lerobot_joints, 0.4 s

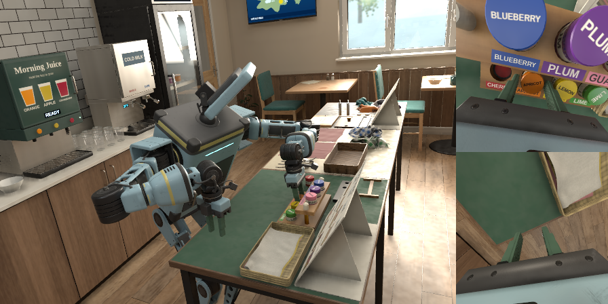R joints 121 66 -84 128 95 -96 -28, 400 -286 134, -1 -1 -100, 100 1 -1, 41. L joints 107 46 -84 126 73 -93 93, 430 182 50, 13 4 -99, 24 -97 0, 51. Torso joints 371. Base. Camera 1185 -989 769, -66 67 -33, 74 66 -12
{"right_j1.pos": 120.9, "right_j2.pos": 65.6, "right_j3.pos": -83.7, "right_j4.pos": 128.0, "right_j5.pos": 95.3, "right_j6.pos": -96.1, "right_j7.pos": -27.8, "right_grip.pos": 37, "left_j1.pos": 106.6, "left_j2.pos": 45.9, "left_j3.pos": -84.1, "left_j4.pos": 126.0, "left_j5.pos": 73.0, "left_j6.pos": -93.1, "left_j7.pos": 93.2, "left_grip.pos": 46, "t1.pos": 371.5, "forward.pos": 0.0, "left.pos": 0.0, "turn_left.pos": 0.0}

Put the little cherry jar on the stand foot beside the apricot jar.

{"right_j1.pos": 120.9, "right_j2.pos": 65.5, "right_j3.pos": -83.6, "right_j4.pos": 128.0, "right_j5.pos": 95.3, "right_j6.pos": -96.1, "right_j7.pos": -27.7, "right_grip.pos": 37, "left_j1.pos": 110.9, "left_j2.pos": 53.2, "left_j3.pos": -81.1, "left_j4.pos": 130.9, "left_j5.pos": 79.5, "left_j6.pos": -95.1, "left_j7.pos": 90.7, "left_grip.pos": 49, "t1.pos": 371.3, "forward.pos": 0.0, "left.pos": 0.1, "turn_left.pos": 0.0}
